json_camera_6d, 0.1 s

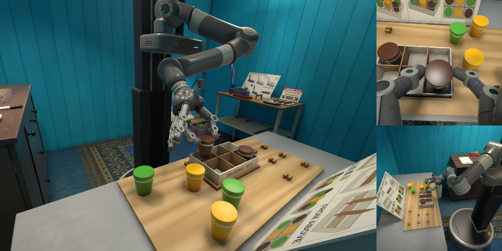R 53 34 556, 42 84 -34, -79 15 -59, 47, tips 0 -36 176, 30 117 164, 0 34 178, -30 111 167. Base. Camera 341, 8 -94 -34
{"arm": {"position": [0.053, 0.034, 0.556], "rotation": [0.449, -0.513, -0.732, -0.790, 0.155, -0.593], "gripper": 0.047, "thumb": [0.000, -0.036, 0.176], "index": [0.030, 0.117, 0.164], "middle": [0.000, 0.034, 0.178], "ring": [-0.030, 0.111, 0.167]}, "base": [0.000, 0.000, 0.000]}

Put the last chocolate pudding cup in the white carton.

{"arm": {"position": [0.051, 0.055, 0.564], "rotation": [0.452, -0.514, -0.729, -0.786, 0.156, -0.598], "gripper": 0.032, "thumb": [0.000, -0.034, 0.175], "index": [0.030, 0.117, 0.164], "middle": [0.000, 0.030, 0.177], "ring": [-0.030, 0.111, 0.167]}, "base": [0.000, 0.000, 0.000]}
